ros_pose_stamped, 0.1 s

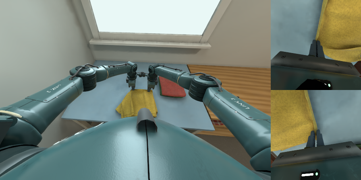R 566 -62 38, -3 6 -100, 100 1 -3, 7. L 566 65 42, -3 -4 -100, -100 -1 3, 2. Base. Head 5 52. Camera 104 7 616, 61 5 -79, 9 -100 0
right_pose: {position: {x: 0.5664, y: -0.0621, z: 0.0379}, orientation: {x: -0.702, y: -0.711, z: -0.009, w: 0.031}}
right_gripper: {position: 0.0071}
left_pose: {position: {x: 0.5659, y: 0.0652, z: 0.0422}, orientation: {x: 0.711, y: -0.702, z: 0.005, w: 0.025}}
left_gripper: {position: 0.0021}
base: {forward: 0.0000, left: 0.0000, turn_left: 0.000}
head: {pan: 0.088, tilt: 0.907}

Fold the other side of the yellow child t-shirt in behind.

right_pose: {position: {x: 0.5705, y: -0.0628, z: 0.0379}, orientation: {x: -0.702, y: -0.711, z: -0.009, w: 0.030}}
right_gripper: {position: 0.0261}
left_pose: {position: {x: 0.5700, y: 0.0656, z: 0.0422}, orientation: {x: 0.711, y: -0.702, z: 0.002, w: 0.028}}
left_gripper: {position: 0.0261}
base: {forward: -0.0001, left: 0.0000, turn_left: 0.000}
